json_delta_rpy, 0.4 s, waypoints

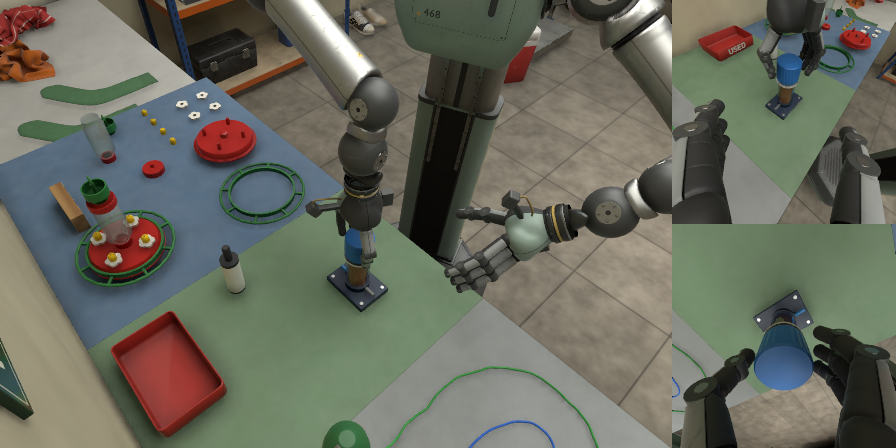R 557 -14 148, -1 1 -100, -75 -66 0, 68, tips 0 -44 145, 23 41 146, 0 42 146, -23 41 146. L 521 167 206, 19 -80 -58, -97 -24 1, 126, tips 0 76 145, 23 -74 147, 0 -74 147, -23 -74 147. Base. Camera 1077 196 862, -58 -29 -76, -45 89 0

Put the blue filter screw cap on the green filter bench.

{"right": {"position": {"x": 0.3, "y": -0.9, "z": -0.1}, "rotation": {"roll": -0.8, "pitch": 0.2, "yaw": -48.3}, "grip": 0.53, "thumb": {"thumb_x": 0.0, "thumb_y": 0.3, "thumb_z": 0.1}, "index": {"index_x": 0.0, "index_y": 0.3, "index_z": 0.0}, "middle": {"middle_x": 0.0, "middle_y": 0.1, "middle_z": 0.0}, "ring": {"ring_x": 0.0, "ring_y": 0.4, "ring_z": 0.0}}, "left": {"position": {"x": 0.5, "y": 0.1, "z": -0.3}}, "base": {"forward": -0.5, "left": -0.5, "turn_left": 0.0}}
